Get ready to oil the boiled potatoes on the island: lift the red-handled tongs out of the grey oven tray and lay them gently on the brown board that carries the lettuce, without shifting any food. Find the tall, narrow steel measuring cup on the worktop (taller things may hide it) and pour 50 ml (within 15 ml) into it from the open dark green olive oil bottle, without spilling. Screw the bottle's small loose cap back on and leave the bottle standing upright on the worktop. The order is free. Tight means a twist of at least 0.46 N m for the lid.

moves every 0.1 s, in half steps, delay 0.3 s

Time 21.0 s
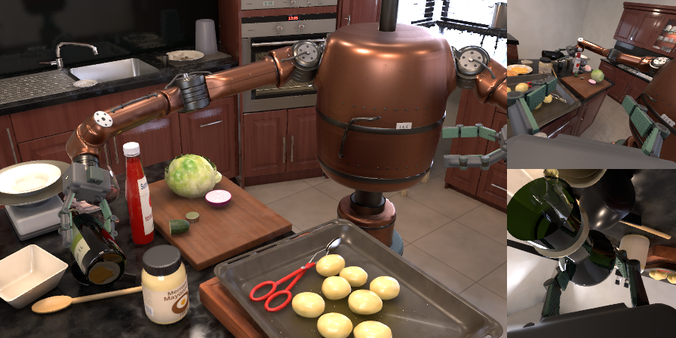C527 R414659472522549416573550548083e457617597 L609616500406516530530497595138e720640547

hold
hold
hold
hold
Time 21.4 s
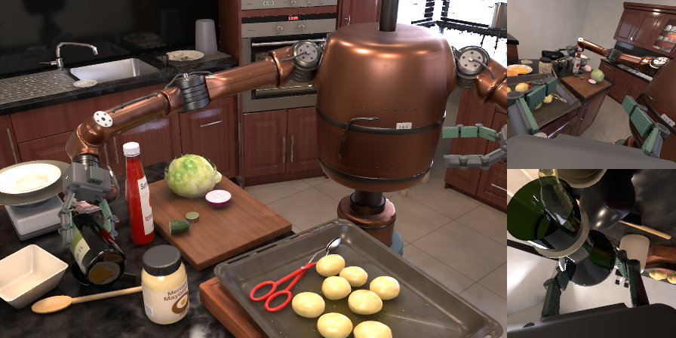C527 R414659472522549416573549547083e457617597 L609616500406516530530497595138e720640547

hold
hold
hold
hold
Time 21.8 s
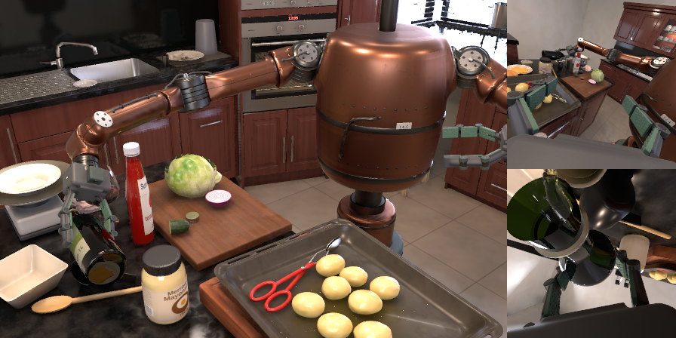C527 R414659472522549416573550548083e457617597 L609616500406516530530497595138e720640547

hold
hold
hold
hold
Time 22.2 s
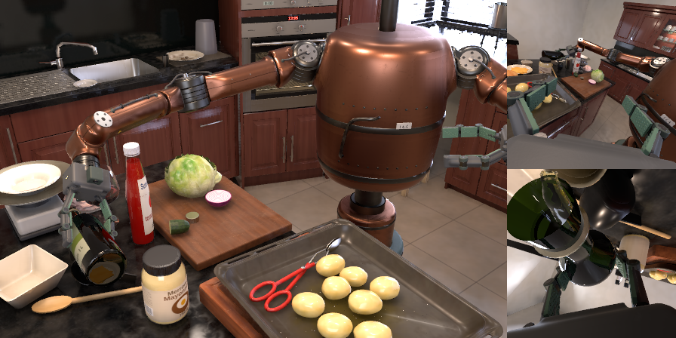C527 R414659472522549416573550547083e457617597 L609616500406516530530497595138e720640547

hold
hold
hold
hold
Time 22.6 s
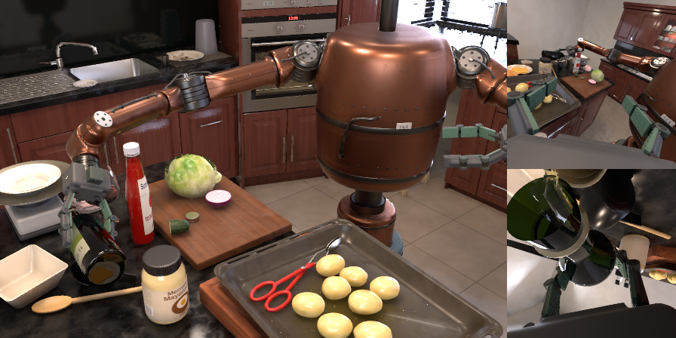C527 R414659472522549416573550548083e457617597 L609616500406516530530497595138e720640547

hold
hold
hold
hold
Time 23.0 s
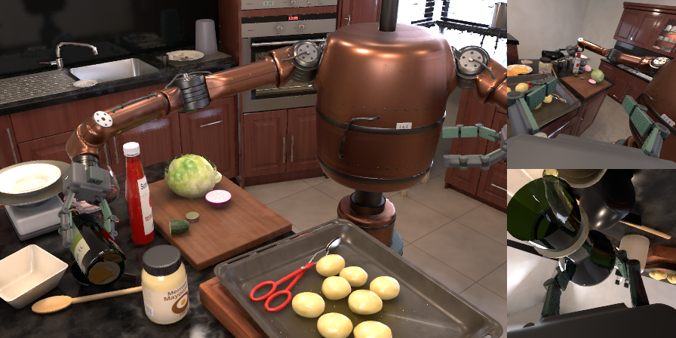C527 R414659472522549416573550547083e457617597 L609616500406516530530497595138e720640547

hold
hold
hold
hold
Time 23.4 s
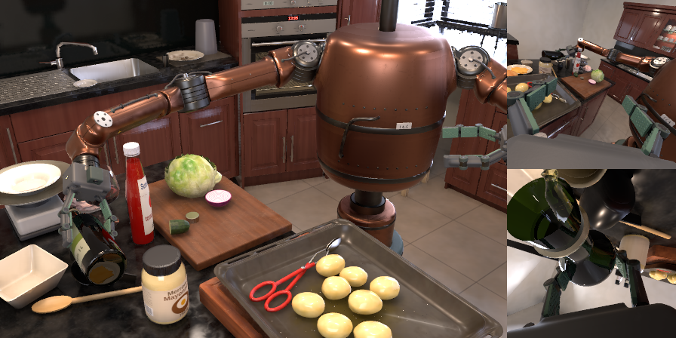C527 R414659472522549416573550548083e457617597 L609616500406516530530497595138e720640547

R500492503497500500500
R501490504494502499500
hold
hold
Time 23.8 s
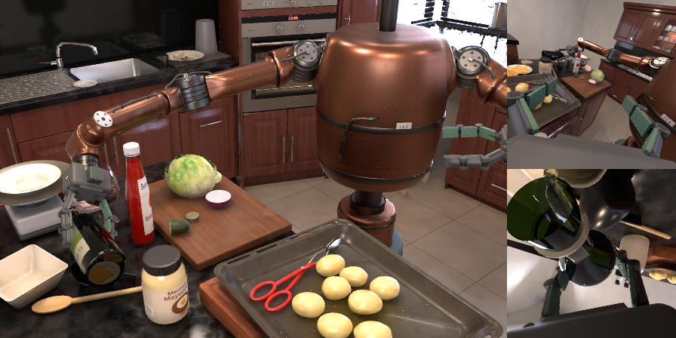C527 R414659472522549416573550547083e457617597 L609616500406516530530497595138e720640547

hold
hold
hold
R500494503
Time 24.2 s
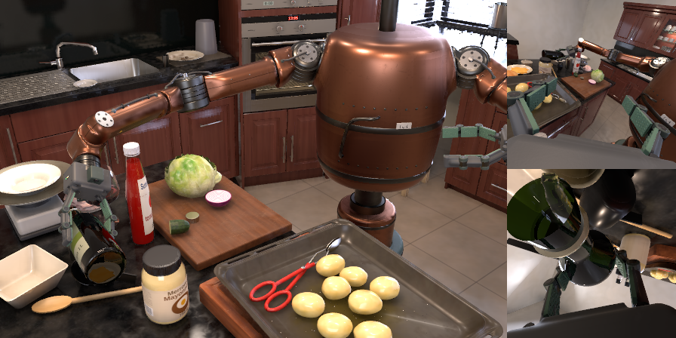C527 R414658472521548415573550546083e456617598 L609616500406516530530497595138e720640547

hold
hold
hold
hold
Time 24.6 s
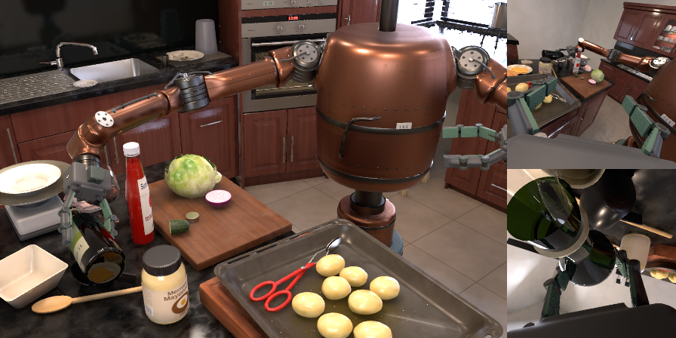C527 R414658472521548415573550546083e456617598 L609616500406516530530497595138e720640547

hold
hold
hold
hold
